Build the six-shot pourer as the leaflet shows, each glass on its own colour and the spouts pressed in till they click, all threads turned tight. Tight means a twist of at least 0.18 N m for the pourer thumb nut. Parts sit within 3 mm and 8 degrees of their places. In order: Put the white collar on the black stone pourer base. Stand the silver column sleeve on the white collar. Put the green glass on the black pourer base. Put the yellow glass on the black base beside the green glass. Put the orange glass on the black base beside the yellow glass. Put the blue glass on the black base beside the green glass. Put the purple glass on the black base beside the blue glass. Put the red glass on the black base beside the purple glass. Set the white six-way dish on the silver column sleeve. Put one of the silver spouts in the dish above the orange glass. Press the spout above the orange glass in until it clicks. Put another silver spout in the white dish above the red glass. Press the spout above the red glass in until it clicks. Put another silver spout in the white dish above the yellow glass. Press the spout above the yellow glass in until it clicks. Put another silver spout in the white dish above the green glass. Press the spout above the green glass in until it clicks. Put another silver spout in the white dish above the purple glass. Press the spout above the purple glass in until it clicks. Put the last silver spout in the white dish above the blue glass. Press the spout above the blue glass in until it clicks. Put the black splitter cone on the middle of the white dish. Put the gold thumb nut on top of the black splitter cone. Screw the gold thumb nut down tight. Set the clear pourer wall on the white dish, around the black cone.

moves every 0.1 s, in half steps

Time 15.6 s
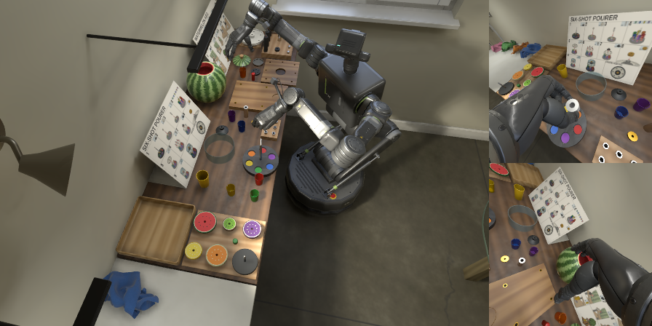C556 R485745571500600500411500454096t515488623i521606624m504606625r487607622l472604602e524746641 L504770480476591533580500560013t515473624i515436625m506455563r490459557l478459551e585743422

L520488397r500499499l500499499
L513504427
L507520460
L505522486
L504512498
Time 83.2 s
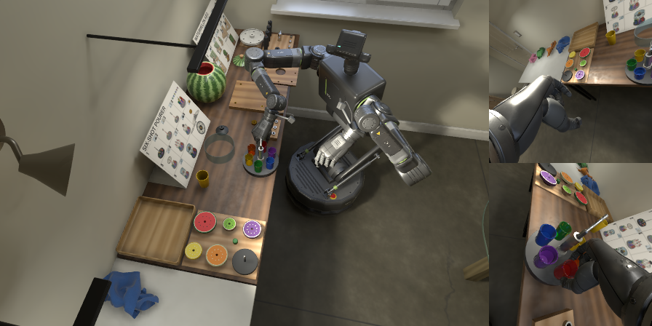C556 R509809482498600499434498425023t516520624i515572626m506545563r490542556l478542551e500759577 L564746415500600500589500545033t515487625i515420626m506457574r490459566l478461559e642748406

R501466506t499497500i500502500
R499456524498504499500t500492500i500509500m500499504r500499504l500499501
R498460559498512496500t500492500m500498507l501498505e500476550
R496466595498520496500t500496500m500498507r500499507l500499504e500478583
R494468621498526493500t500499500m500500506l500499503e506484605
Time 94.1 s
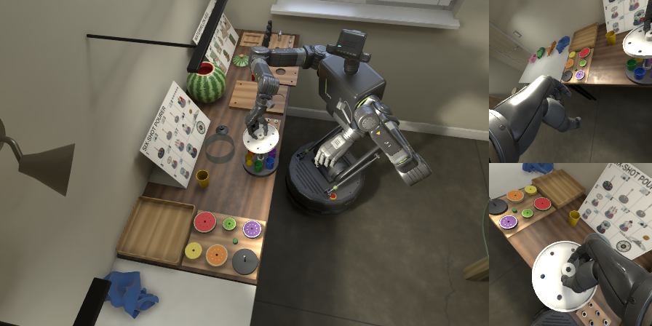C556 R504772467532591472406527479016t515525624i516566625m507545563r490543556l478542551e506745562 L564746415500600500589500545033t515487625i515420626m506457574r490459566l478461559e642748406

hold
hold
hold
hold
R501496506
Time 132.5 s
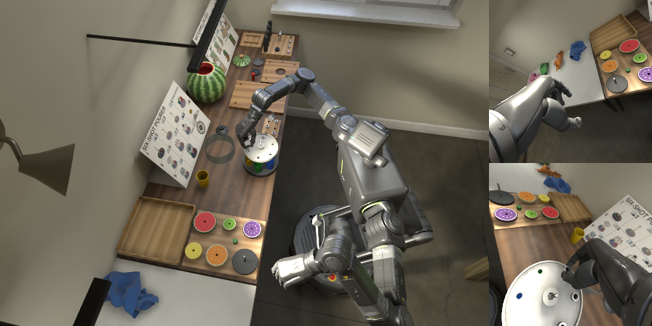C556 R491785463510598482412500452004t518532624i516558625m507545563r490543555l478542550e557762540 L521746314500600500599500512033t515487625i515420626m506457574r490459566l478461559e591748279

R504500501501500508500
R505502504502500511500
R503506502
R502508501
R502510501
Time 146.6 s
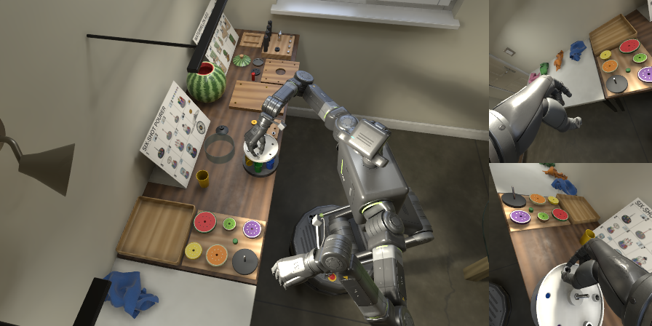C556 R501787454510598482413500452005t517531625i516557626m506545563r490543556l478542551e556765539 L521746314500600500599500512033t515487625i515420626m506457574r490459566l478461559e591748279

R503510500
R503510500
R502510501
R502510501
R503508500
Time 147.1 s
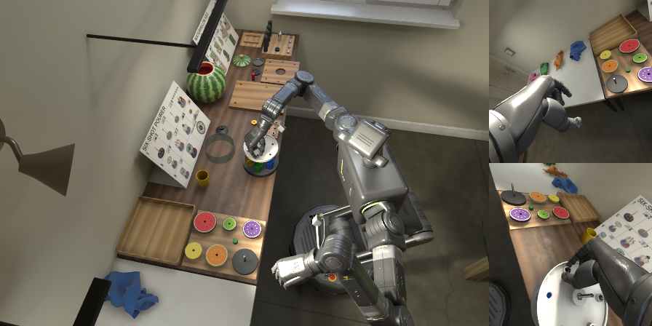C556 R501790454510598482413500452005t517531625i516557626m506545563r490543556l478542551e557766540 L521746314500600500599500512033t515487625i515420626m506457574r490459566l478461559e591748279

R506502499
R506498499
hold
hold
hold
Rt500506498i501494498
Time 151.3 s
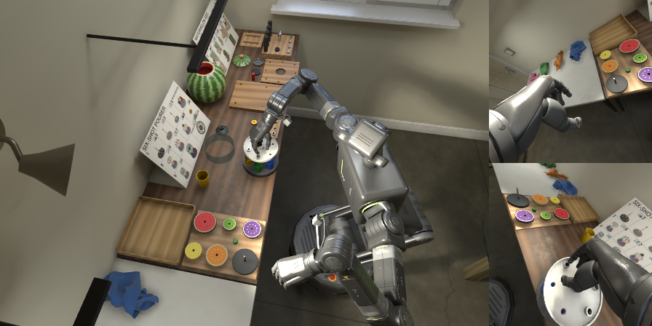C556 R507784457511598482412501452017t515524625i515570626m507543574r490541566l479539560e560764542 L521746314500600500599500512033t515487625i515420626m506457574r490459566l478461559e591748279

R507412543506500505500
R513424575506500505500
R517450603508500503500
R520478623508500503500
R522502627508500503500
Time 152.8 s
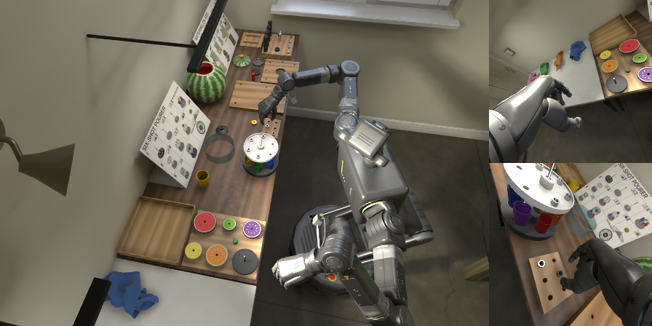C556 R516807518500600499413500451023t515520625i515573626m507543574r490541566l479539560e611760548 L521746314500600500599500512033t515487625i515420626m506457574r490459566l478461559e591748279

R500522503
R500506500
hold
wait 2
R498498499
R497498498
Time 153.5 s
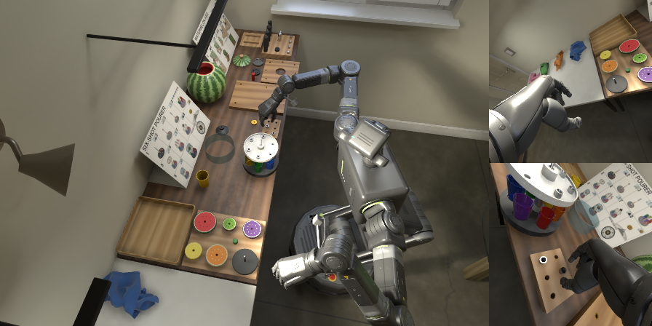C556 R516810518500600500413500451023t515520625i515573626m507543574r490541566l479539560e612760548 L521746314500600500599500512033t515487625i515420626m506457574r490459566l478461559e591748279

hold
hold
hold
R500506497501500498500
R500514497
R500520497
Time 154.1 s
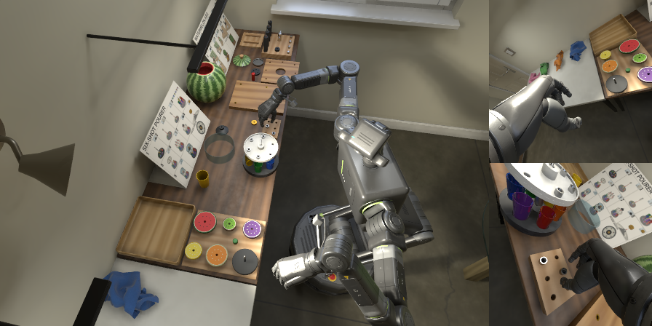C556 R516811518500600500413500451023t515520625i515573626m507543574r490541566l479539560e611760548 L521746314500600500599500512033t515487625i515420626m506457574r490459566l478461559e591748279

R500522500
R500520500e497506500
R500514500
R498506499
Ri500501500
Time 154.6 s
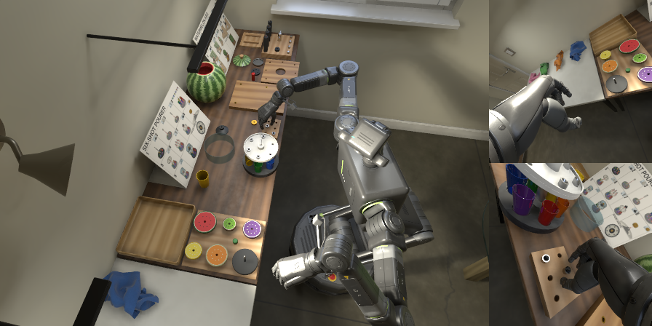C556 R515815518500600500413500451023t515520625i515573626m507543574r490541566l479539560e610760548 L521746314500600500599500512033t515487625i515420626m506457574r490459566l478461559e591748279

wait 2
R502504501t500506500i500494500
R503504502
Ri500494500
Rt500505500i501492499
Rt500505500i501491499
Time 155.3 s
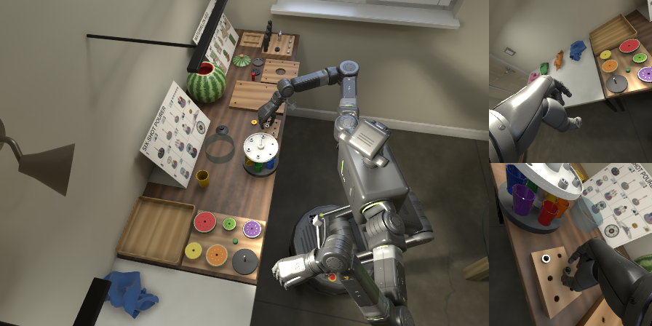C556 R515815518500600500413499451015t515526625i515570626m507543574r490541566l479539560e611760548 L521746314500600500599500512033t515487625i515420626m506457574r490459566l478461559e591748279

Rt500505500i501494499
Rt500505500i500497499
Rt500502499i501494498
Rt500506498i501489498m500500499r500500498l500501498
Rt500506498i501490498m500500497r500500497l500500498
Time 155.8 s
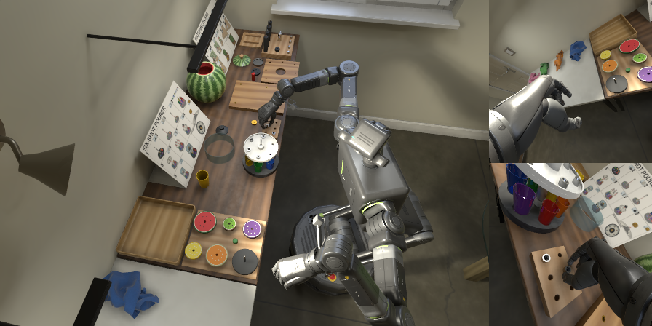C556 R516816518500600500413500452008t515531624i516565625m507543574r490541566l479539560e611760548 L521746314500600500599500512033t515487625i515420626m506457574r490459566l478461559e591748279

Rt500506498l500500497
Rt501508498i501494498m500500497r500500497l500500497
Rt501509498i501493498m500500497r500500497
Rt501510498i501492498m500500497r500500497l501501498
R500500500t501511497i501490497m500500497r500501497l501501498
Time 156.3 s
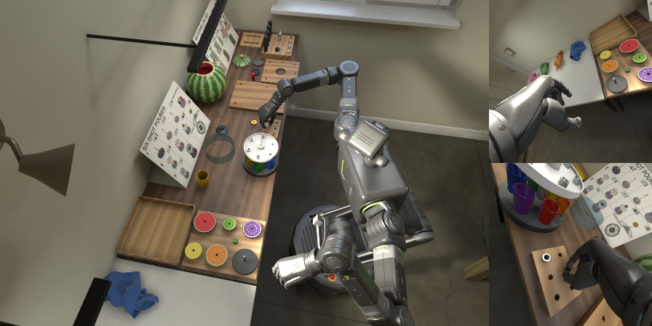C556 R516816518500600500413500452004t515533624i516560624m507544569r490541561l479539555e611760548 L521746314500600500599500512033t515487625i515420626m506457574r490459566l478461559e591748279

R500494500t501513496i502489496m500500497
R498484499t501514496i502487496r500501498l500501498
R498472499t501515495i502486495m500501498r500501498
R500462500t501509498i501492498m500501498r500501498l500501498
R501454498500498500500t501507498i501494498m500501497r500501498
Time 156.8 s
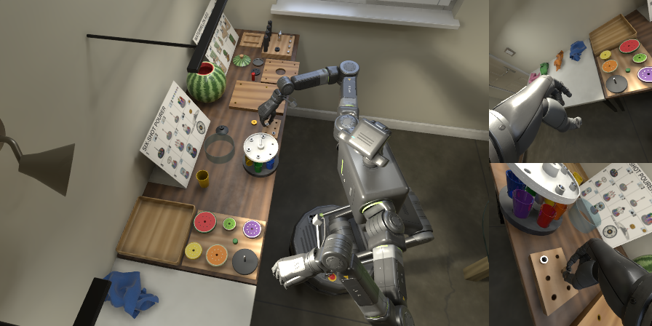C556 R516811518500600500413500451004t515533624i516560625m507545565r490542558l479541552e611760548 L521746314500600500599500512033t515487625i515420626m506457574r490459566l478461559e591748279

R502450494500494500500
R500440483500480500500r499501498l500500499
R502426471500464500500
R502412461500448500500i501492498
R504404455500438500500t501510497i502490497
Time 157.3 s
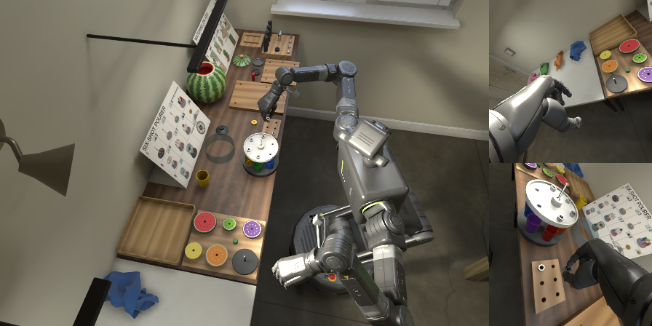C556 R516794513500600500426500433004t515533624i516561625m507545563r490543556l478541551e605761549 L521746314500600500599500512033t515487625i515420626m506457574r490459566l478461559e591748279

R504406448500436500500t501512496i502488496
R504416438500434500500t501514495i502486495
R505436424500434500500t501515495i502484495
R507464410500434497500t502517494i503483494
R509490399500436497500
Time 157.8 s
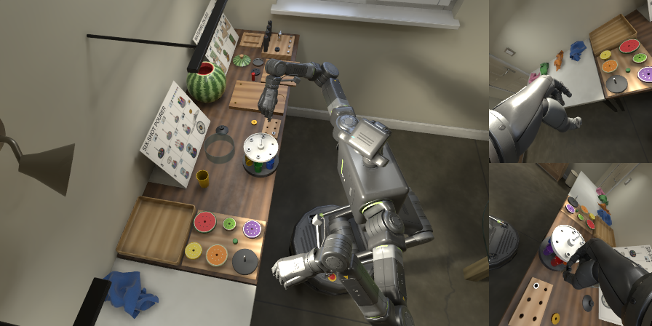C556 R517777499499600500469500405003t515534624i516560625m507545563r490543556l478541551e583762549 L521746314500600500599500512033t515487625i515420626m506457574r490459566l478461559e591748279

R509508392500436500500t502518494i503482493
R510518400500440500500t501512497i501488496e417498477
R508524416498448499500t501507499i501493498
R506526442498464499500t501509497i502490497
R506532469500482500500t501512496i502488496
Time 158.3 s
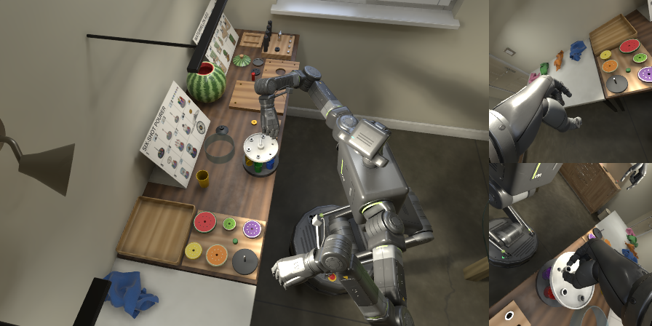C556 R519780475500600500519500402004t515533624i516560625m507545563r490543556l478541551e564762543 L521746314500600500599500512033t515487625i515420626m506457574r490459566l478461559e591748279

R504526491500494500500t502514495i502486495
R503514500t501507498i501492498
hold
hold
hold
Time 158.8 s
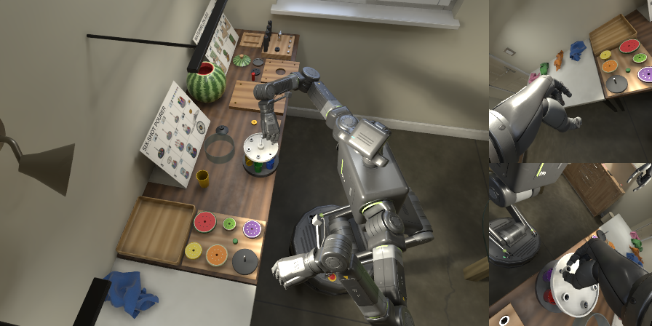C556 R519785472500600500524500403004t515533624i516561625m507545563r490543556l478541551e563763543 L521746314500600500599500512033t515487625i515420626m506457574r490459566l478461559e591748279

hold
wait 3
R503498502496500499500
R505500504488500499500
R505502504488500499500
R503506502
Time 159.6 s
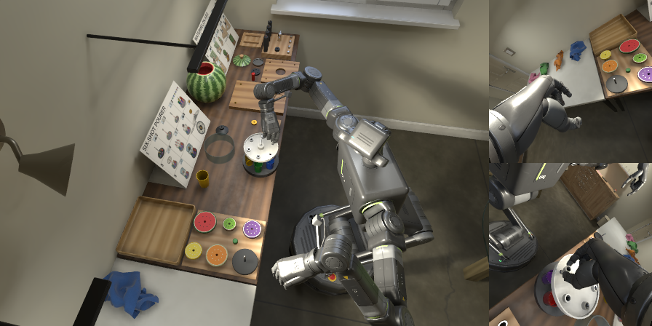C556 R520785473501600495524495403004t515533624i516560625m507545563r490543556l478541551e566764544 L521746314500600500599500512033t515487625i515420626m506457574r490459566l478461559e591748279

R502510501
R500512500
R500510500
R503510500
R503510500
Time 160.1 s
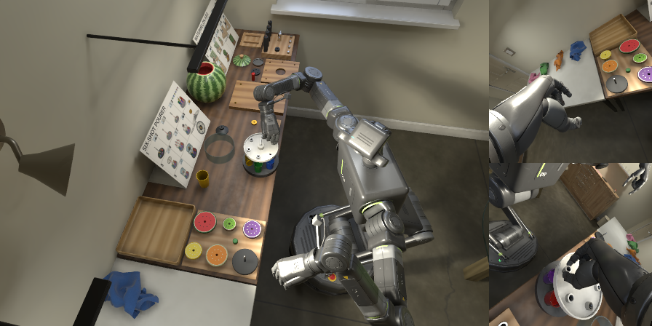C556 R520789473501600494524494403004t515533624i516560625m507545563r490543556l478541551e567764544 L521746314500600500599500512033t515487625i515420626m506457574r490459566l478461559e591748279

R503510500
R502510501
R500508503
R499502504
hold
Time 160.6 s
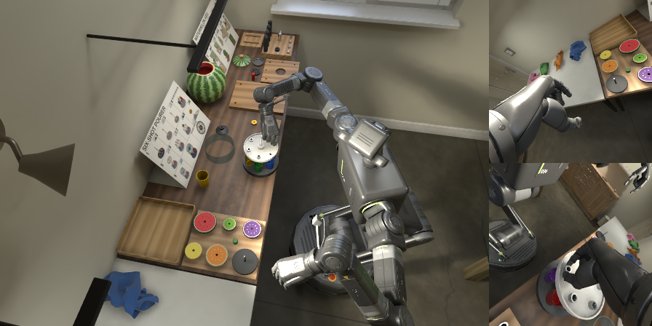C556 R520791473501600494524494403004t515533624i516561625m507545563r490543556l478541551e567765544 L521746314500600500599500512033t515487625i515420626m506457574r490459566l478461559e591748279

hold
R502498501
hold
hold
hold
Rt501504499i501495498
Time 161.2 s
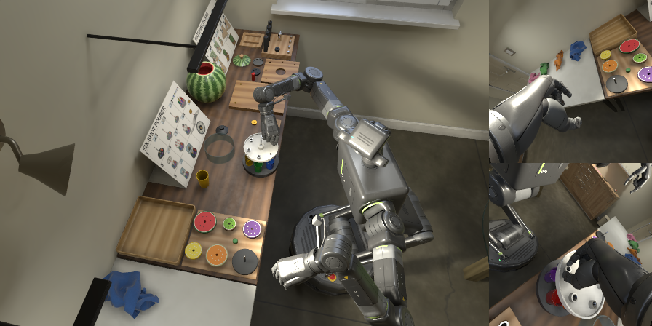C556 R520791473501600494524494403004t515533624i516561625m507545563r490543556l478541551e567765544 L521746314500600500599500512033t515487625i515420626m506457574r490459566l478461559e591748279

Rt500501500i500499500
Rt500499500i500501500
Rt500499500i500502500
Rt500498500i500502500
Rt500497500i500502500
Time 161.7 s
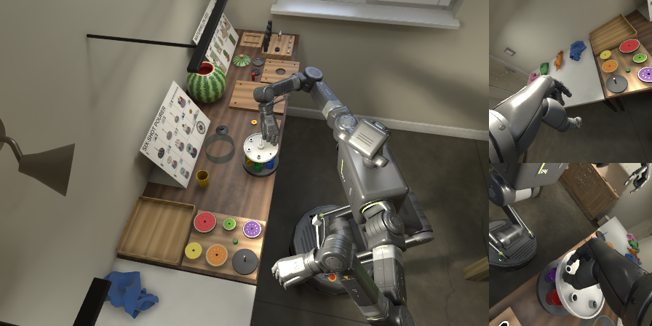C556 R520791473501600494524494403008t515531624i516563626m507545563r490543556l478541551e567765545 L521746314500600500599500512033t515487625i515420626m506457574r490459566l478461559e591748279

Ri499503500m500500501r500500501
Rt500498500m500499505r500499502l501498503
Rm499500506r500498506l501498505
Rt500499500m499499504r500499504l500499504
R503496500m500498504r501497504l500500502
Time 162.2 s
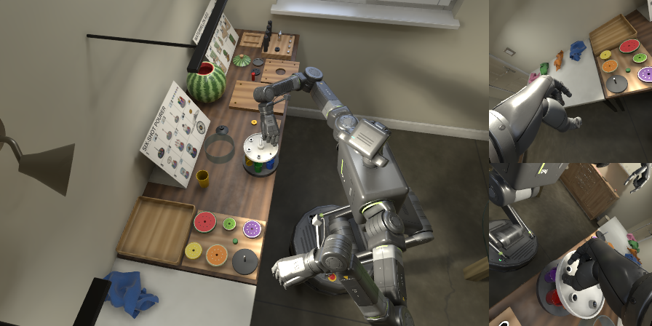C556 R520791473501600494524494403011t515529624i515566626m506544568r490541561l479539555e567765545 L521746314500600500599500512033t515487625i515420626m506457574r490459566l478461559e591748279

R503488500m500499504r500498504l500500502
R500482503m500499504
R498482513r500500502
R496486519m500501502r500501501l500500502
R496494522r500501501
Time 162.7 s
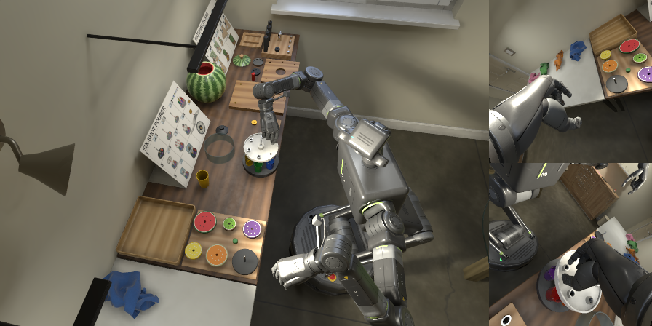C556 R519787476501600494524494403011t515528624i515566626m506543573r490540565l478539558e567764545 L521746314500600500599500512033t515487625i515420626m506457574r490459566l478461559e591748279

R497502518r500501501
R498512509r500500501l501500501
R500518503m500500501
R503522500
R502526501500500500500
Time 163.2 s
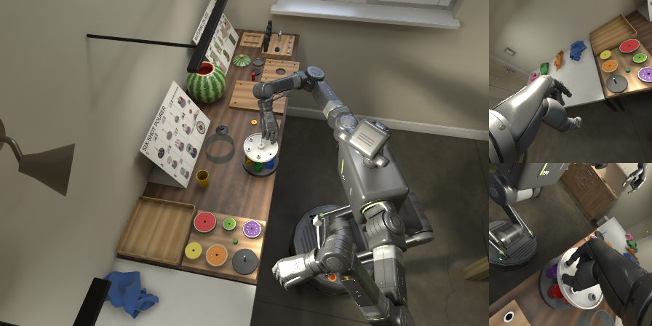C556 R519789477501600493524493403011t515528624i515566625m507543574r490540566l479539559e569764545 L521746314500600500599500512033t515487625i515420626m506457574r490459566l478461559e591748279

R500526503
R499526504
R498526506
R498522506
R498514506
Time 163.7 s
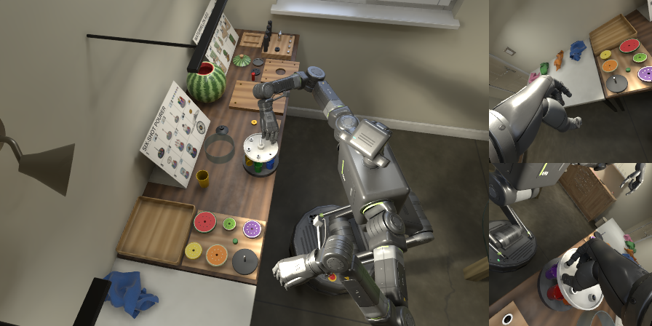C556 R519790477501600491524491403011t515528624i515565625m507543574r490540566l479539559e569765545 L521746313500600500599500512033t515487625i515420626m506457574r490459566l478461559e591748279

R499502504
R499490504i500500501
R500484503
R502484501
hold
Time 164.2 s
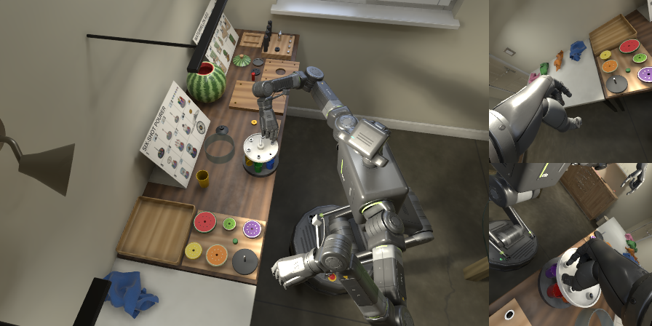C556 R519787478501600493524493403011t515528624i515566626m507543574r490540566l479539559e568764545 L521746314500600500599500512033t515487625i515420626m506457574r490459566l478461559e591748279

hold
hold
R503486510500504500500t500499500i500501499
R505470526501510498500t500493500i500506499
R511462556503520500500t500492500i500508500
R517470580504528501500
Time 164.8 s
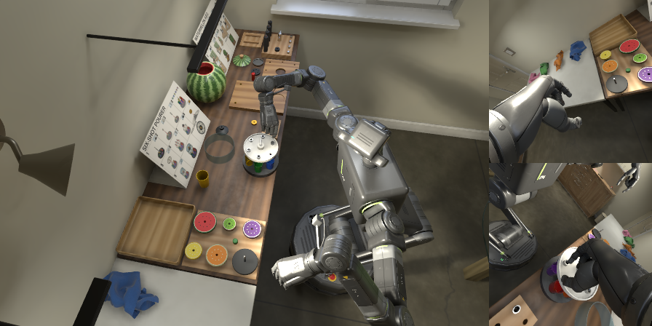C556 R519783483501600494517494402019t515523624i515571625m507543575r490540566l479539559e572763546 L520746314500600500599500512033t515487625i515420626m506457574r490459566l478461559e591748279

R519504592504536501500
R517544590506540499500
R513582570506538499500e594496511
R508600549506536499500e579496505
R506596532504532498500e562496501
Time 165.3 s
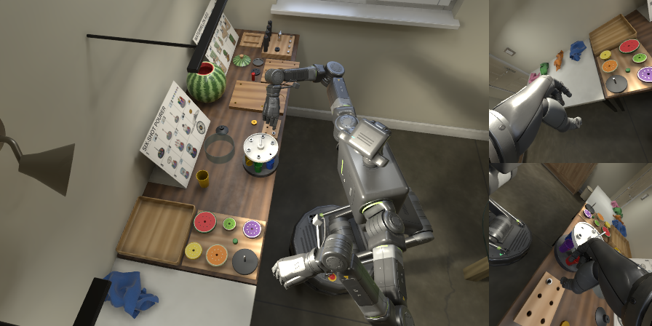C556 R523793501500600498488498401023t515520624i515574626m507543575r490540566l479539559e594762550 L521746314500600500599500512033t515487625i515420626m506457574r490459566l478461559e591749279

R505580524503526500500
R505562514502516501500
R504544505502506501500
R500522500
hold
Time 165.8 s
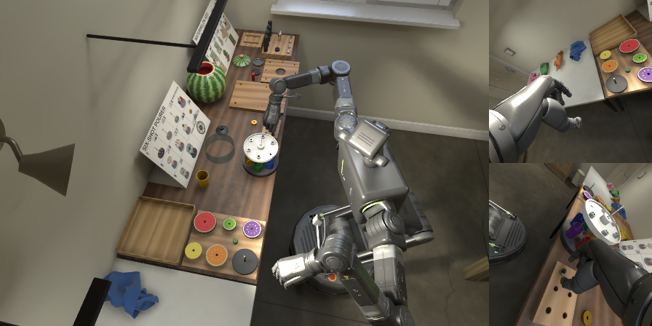C556 R524810506500600500472500404023t515520624i515574626m507543575r490540566l479539559e601761549 L521746314500600500599500512033t515487625i515420626m506457574r490459566l478461559e591748279

hold
hold
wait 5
R500506497t500505500i500494500
R500514497
R501520498t500505500i500494500
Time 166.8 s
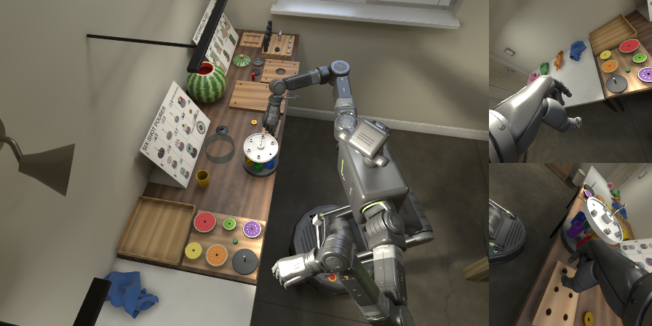C556 R523812505500600500473500404017t515524624i515569626m507543575r490540566l479539559e600761549 L521746314500600500599500512033t515487625i515420626m506457574r490459566l478461559e591748279

R500520500t500504500i500494500
R500518500t500504500i500494500
R500514500t500504500i500494500
Rt500504500i501494500
R500502500t500504500i501494500
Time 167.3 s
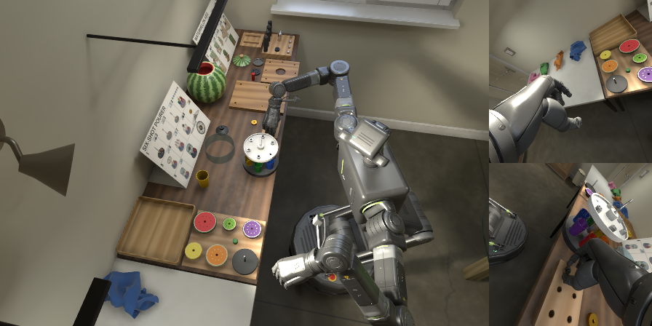C556 R523815505500600500473500404008t515529624i516562626m507543575r490540566l479539559e600761549 L521746314500600500599500512033t515487625i515420626m506457574r490459566l478461559e591748279

Rt500499500i501493500
Rt500499500i501492499
Ri501491499
Rt500506499i501493498
Rt501515496i502487495m500500497r500501498l500500499
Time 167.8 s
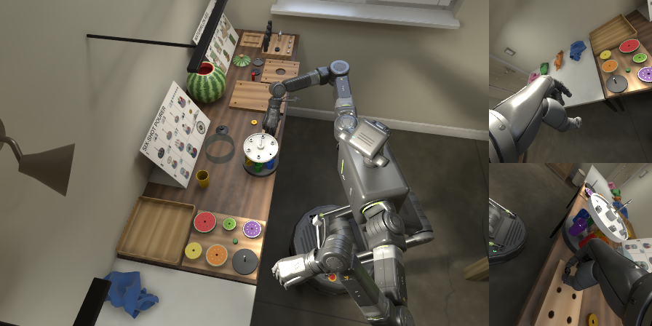C556 R523815505500600499473500404006t515528625i516556627m507543574r490540566l479539559e600761549 L521746314500600500599500512033t515487625i515420626m506457574r490459566l478461559e591748279

Rt502522493i503481491r500500497l500500497
Rt503522493i504479491m500500497
R502496501i504478491m500500497r500500497
R502484501m500500497r500500497l501501498
R502470501m500500497l501501498
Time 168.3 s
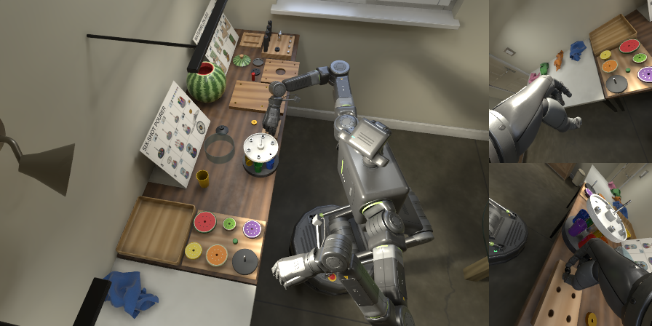C556 R523814505500600500473500404004t515530624i516556626m507543570r490540562l479540556e600761549 L521746314500600500599500512033t515487625i515420626m506457574r490459566l478461559e591748279

R500462500m500500497r500500497l501501498
R500454497i503479491m500500497l500500498
R499448494
R496432482m500500497r500501497l500500498
R495414464
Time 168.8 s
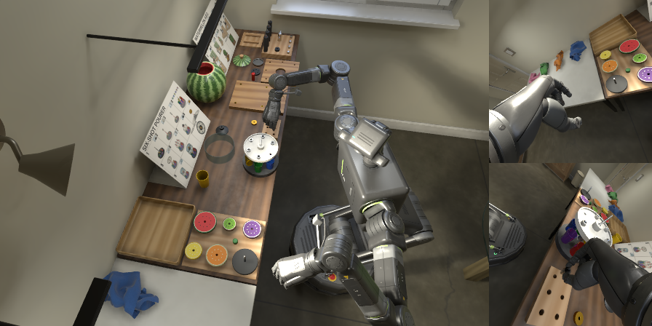C556 R523800503500600500473500404004t514530624i516556626m507544565r490541558l479540552e599761549 L521746314500600500599500512033t515487625i515420626m506457574r490459566l478461559e591748279

R494396448
R491386438m500501498r499501499l500501499
R489396422
R485424401
R484460382i504480491r500502499
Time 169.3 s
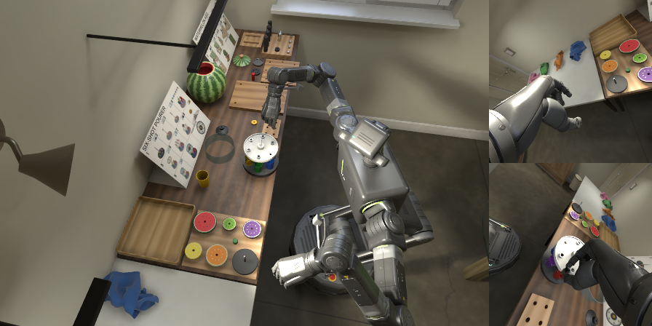C556 R520778486500600500473500404005t514530624i516556626m507545563r490542556l478541551e582762548 L521746314500600500599500512033t515487625i515420626m506457574r490459566l478461559e591748279

R482492371500500500500
R484514378e406498469
R487524398
R492530431
R496534465499502502500
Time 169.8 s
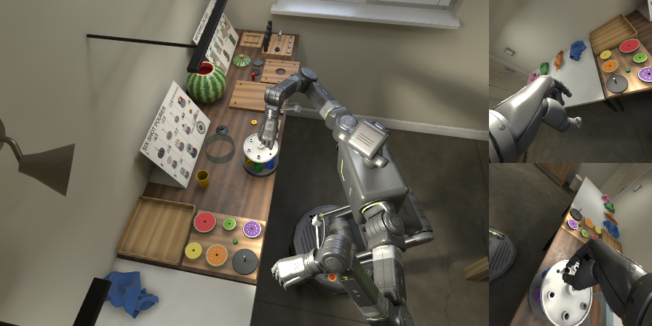C556 R516782458500600501473501404005t514530624i516556626m507545563r490543556l478541551e560762541 L520746314500600500599500512033t515487625i515420626m506457574r490459566l478461559e591748279

R501528488
R503514500
hold
hold
hold
hold
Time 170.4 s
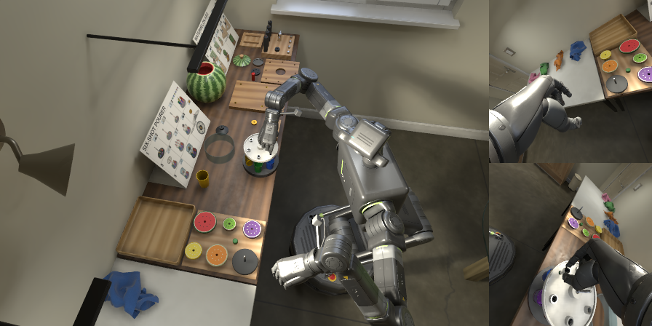C556 R516785458500600500472500404005t514530624i516556626m507545563r490543556l478541551e561763542 L521746314500600500599500512033t515487625i515420626m506457574r490459566l478461559e591748279

Rt504522493
hold
R503498502
hold
R502498501
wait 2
R500500500
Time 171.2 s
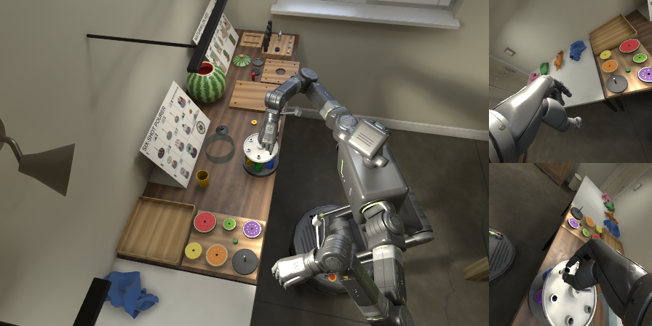C556 R516785458500600500472500404005t515530624i516556626m507545563r490543556l478541551e561763542 L521746314500600500599500512033t515487625i515420626m506457574r490459566l478461559e591748279

R500500497
R498504496
R500508497
R500510500
R502510501
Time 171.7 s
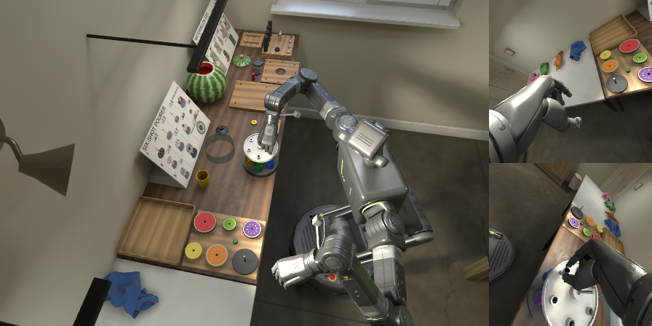C556 R516787457500600501472501404005t515530624i516556626m507545563r490543556l478541551e560764542 L521746314500600500599500512033t515487625i515420626m506457574r490459566l478461559e591748279

R502510501
R502510501
R502510501t505522493i503481492
R503510500
R503510500
